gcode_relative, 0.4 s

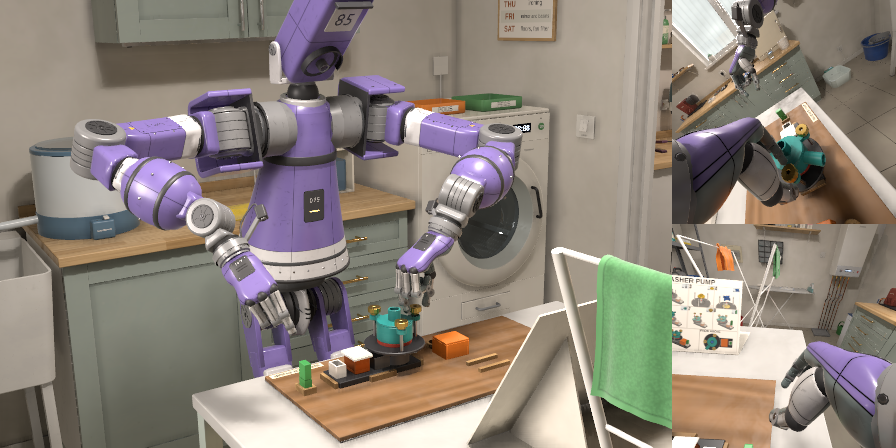R 476 -298 165, 13 45 -88, 96 -27 0, 20, tips 15 23 125, 15 71 126, 7 43 74, -10 41 65. L 438 -2 130, 0 2 -100, -8 100 2, 18, tips 15 -23 125, 15 -70 126, 6 -43 73, -10 -41 66. Base. Camera 1665 -889 665, -84 49 -24, 51 86 -3

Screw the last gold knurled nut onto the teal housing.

T1 G91 G1 X0.0 Y0.0 Z0.0 A0.0 B0.0 C0.0 S19.2
T2 G91 G1 X-2.2 Y-0.2 Z0.3 A-0.1 B-0.1 C33.3 S18.0
T2 M100 (middle) 0.1 -0.8 1.6
